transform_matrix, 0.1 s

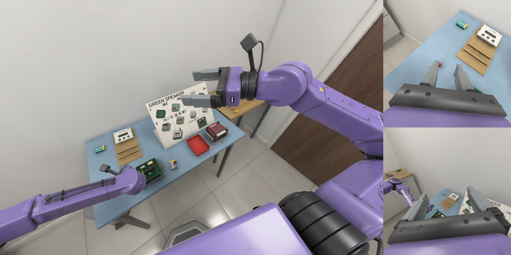R 419 -131 513, 59 78 -21, 81 -57 14, 94. L 463 226 100, 58 50 -64, 66 -75 0, 40. Base. Head -19 48. Camera 125 -26 696, 63 -22 -74, -33 -95 0
right matrix: 0.008 0.810 0.586 0.419 0.249 -0.570 0.783 -0.131 0.968 0.139 -0.207 0.513; gripper: 0.094
left matrix: 0.486 0.657 0.576 0.463 0.424 -0.754 0.502 0.226 0.764 0.000 -0.645 0.100; gripper: 0.040
base: 0.000 0.000 0.000
head: -0.332 0.837

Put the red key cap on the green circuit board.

right matrix: 0.009 0.810 0.586 0.419 0.249 -0.570 0.783 -0.131 0.968 0.139 -0.207 0.512
left matrix: 0.438 0.732 0.522 0.467 0.468 -0.682 0.562 0.255 0.767 -0.002 -0.641 0.082
